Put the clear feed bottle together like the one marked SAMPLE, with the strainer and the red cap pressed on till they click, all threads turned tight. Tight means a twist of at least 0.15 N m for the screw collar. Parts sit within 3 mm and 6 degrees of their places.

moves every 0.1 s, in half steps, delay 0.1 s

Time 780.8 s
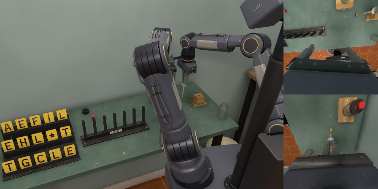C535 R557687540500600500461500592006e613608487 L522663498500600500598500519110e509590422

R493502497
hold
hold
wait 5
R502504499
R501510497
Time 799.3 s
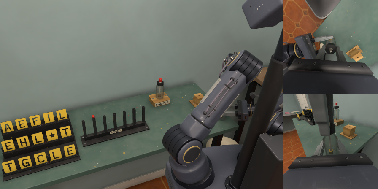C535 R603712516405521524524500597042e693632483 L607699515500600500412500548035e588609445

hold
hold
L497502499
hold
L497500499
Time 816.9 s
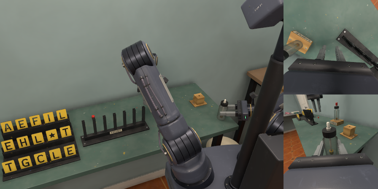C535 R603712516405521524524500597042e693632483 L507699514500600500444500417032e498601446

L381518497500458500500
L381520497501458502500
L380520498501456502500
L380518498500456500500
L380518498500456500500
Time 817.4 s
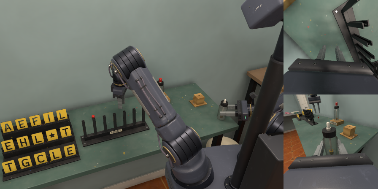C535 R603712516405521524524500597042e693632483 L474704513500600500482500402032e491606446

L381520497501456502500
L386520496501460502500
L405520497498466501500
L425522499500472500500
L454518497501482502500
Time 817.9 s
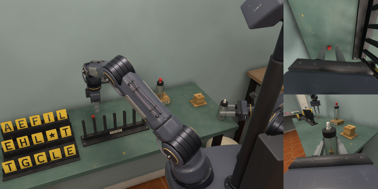C535 R603712516405521524524500597042e693632483 L444710513501600499519499402032e482618451

L479510496501492502500
L495504499
hold
hold
hold
hold
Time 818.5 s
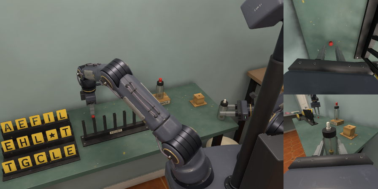C535 R603712516405521524524500597042e693632483 L439713513500600500525500403032e479622453

hold
L504496500
hold
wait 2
L501506497
L502512499
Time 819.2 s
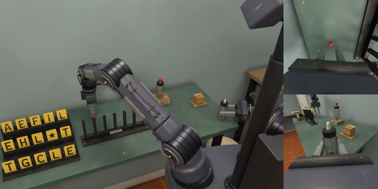C535 R603712516405521524524500597042e693632483 L440712513500600500525500403032e479621453

L502522499
L501530497
L502534496
L503532498
L502522499
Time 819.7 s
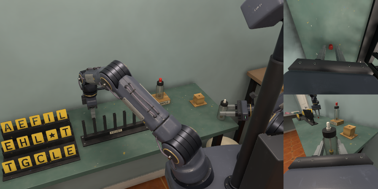C535 R603712516405521524524500597042e693632483 L440720513500600500525500403032e478624454

L499512498
hold
hold
L502498499500500500468
hold
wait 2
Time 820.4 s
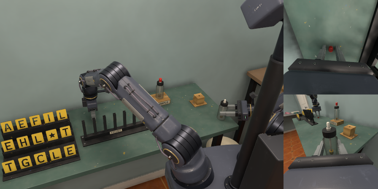C535 R603712516405521524524500597042e693632483 L440723513500600500525500403032e477626455

hold
hold
hold
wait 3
L501490497
L502478499
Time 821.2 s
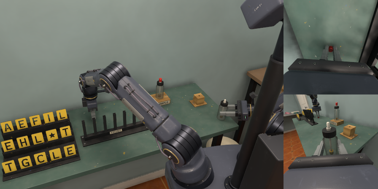C535 R603712516405521524524500597042e693632483 L440723513500600500525500403015e477626455

L509460499
L521448499
L544444499
L569452498
L592464498
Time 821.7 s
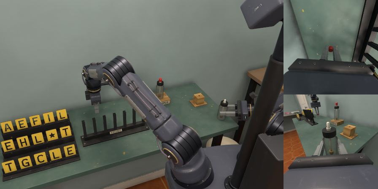C535 R603712516405521524524500597042e693632483 L447711513500600500525500403015e481619452

L614474499
L618480499
L621480499
L621480499
L623482498
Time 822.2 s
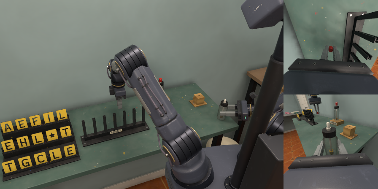C535 R603712516405521524524500597042e693632483 L478705513500600500525500403015e492606448

L618482499
L619480500
L621480499
L618482499
L623482498
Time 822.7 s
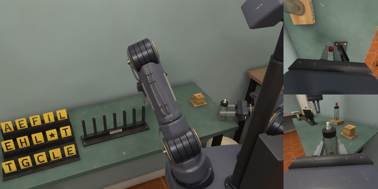C535 R603712516405521524524500597042e693632483 L512700514500600500525500403015e503600447

L618482499
L621480499
L617482500
L617482500
L618482499
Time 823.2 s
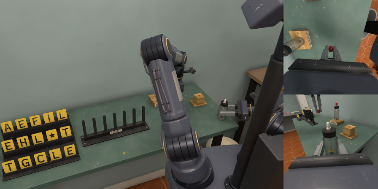C535 R603712516405521524524500597042e693632483 L545695514500600500525500403015e514598452

L617480500
L621480499
L618482499
L618482499
L617482500
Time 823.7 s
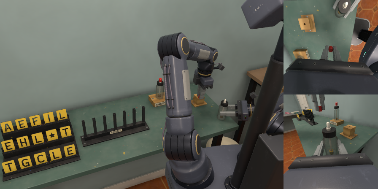C535 R604712516405521524524500597042e693632483 L578690515500600500525500403015e529599460

L612484500
L597488498
L575494497
L546500498
L523504500
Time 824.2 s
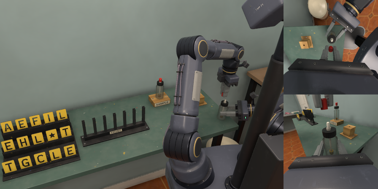C535 R604712516405521524524500597042e693632483 L604687515500600500525500403015e546603466

L506502499
hold
hold
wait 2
L495500499
hold
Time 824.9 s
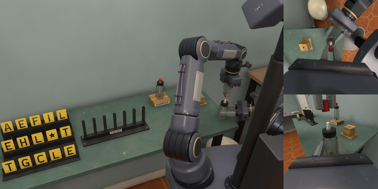C535 R604712516405521524524500597042e693632483 L606688515500600500525500403015e549604467

L496498498
hold
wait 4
L499502498
L501506497
L502510499
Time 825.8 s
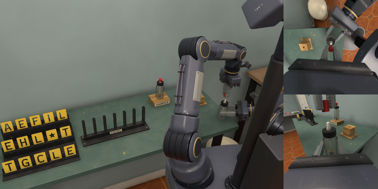C535 R604712516405521524524500597042e693632483 L606688515500600500525500403015e549604467

L504514500
L504516500
L503518498
L501516497
L499512498
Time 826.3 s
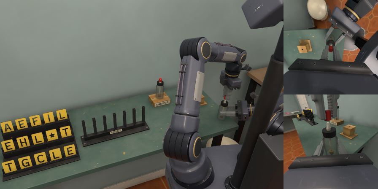C535 R604712516405521524524500597042e693632483 L607692515500600500525500403015e550606469

L499506498
L498504497
hold
hold
hold
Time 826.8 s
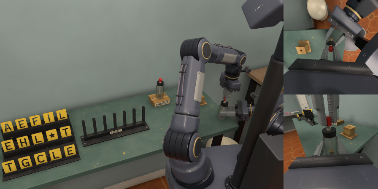C535 R604712516405521524524500597042e693632483 L607695515500600500525500403015e550607469

L499502498
L499504498
L499506498
L498506497500500500510
L498502497500500500509
hold
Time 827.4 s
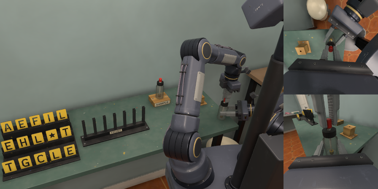C535 R604712516405521524524500597042e693632483 L607696515500600500525500403015e551607470

L499500498
hold
hold
L498496497
L496488498
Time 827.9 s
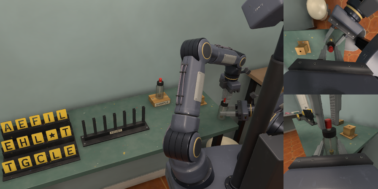C535 R604712516405521524524500597042e693632483 L607696515500600500525500403024e551607470

L496480498
L496476498
L498476497
L498484497
hold
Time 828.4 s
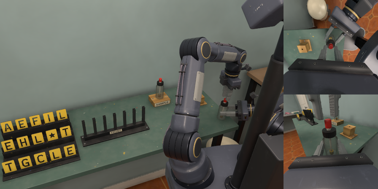C535 R604712516405521524524500597042e693632483 L607691515500600500525500403024e550606468

hold
L497500499500500500476
hold
hold
hold
hold
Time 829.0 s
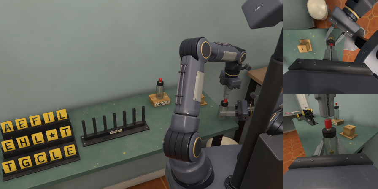C535 R604712516405521524524500597042e693632483 L607691515500600500525500403000e550606468

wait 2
L498506497
L499512498
L499516498
L499514498
L498520497
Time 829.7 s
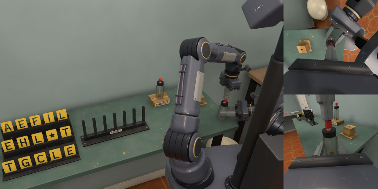C535 R604712516405520524524500597042e693632483 L607693515500600500525500403000e550606469

L499522498
hold
hold
L498508497
L498496497
L499494498
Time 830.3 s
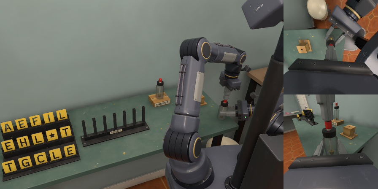C535 R604712516405520524524500597042e693632483 L607693515500600500525500403000e550606469

hold
L498496497
hold
R499498498500500500524
hold
hold
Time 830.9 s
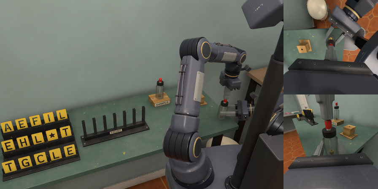C535 R604712516405521524524500597042e693632483 L607692515500600500525500403000e550606469

hold
hold
hold
R501500497 L499498498500500500510
R507498496 L499492498500500500507
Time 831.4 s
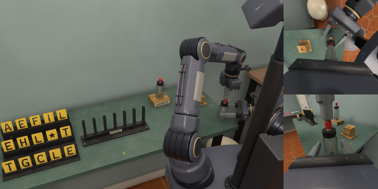C535 R604712516405521524524500597066e693632483 L607692515500600500525500403000e550606469

R516494492 L499484498502500499513
R532488488 L498472497
R547482485 L498462497500500500517
R558476484 L499450498
R561472482 L498444497500500500519
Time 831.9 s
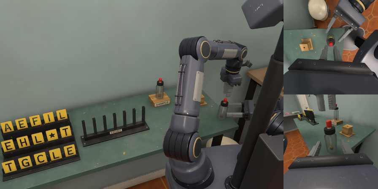C535 R613709514405521524524500597066e694628479 L607685515500600500525500403025e549604467

R553466484 L500448496
R541466487 L500456496500500500503
R527472491 L499468498
R515480493 L497480499
R505490497
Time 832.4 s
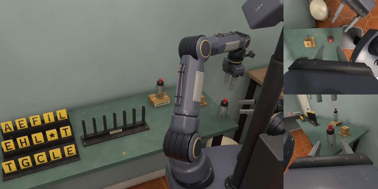C535 R625702511405521524524500597066e693618469 L607674515500600500525500403040e548602464

hold
R499498498
hold
hold
hold
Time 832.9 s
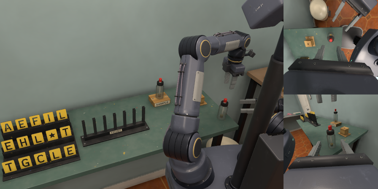C535 R625701511405521524524500597066e692617468 L607674515500600500525500403040e548602464

hold
hold
hold
hold
hold
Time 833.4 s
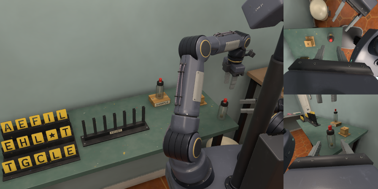C535 R625701511405521524524500597066e692617468 L607674515500600500525500403040e548602464

done
